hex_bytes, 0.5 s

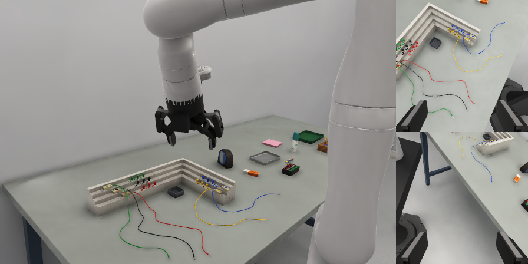R 621 308 800, -67 74 10, -15 -27 95, 85. L 2 238 676, 17 88 44, 97 -6 -25, 85. Camera 511, 2 30 95, 100 -7 0

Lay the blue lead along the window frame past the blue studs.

80080080080080080000382586B9358358175FB71E
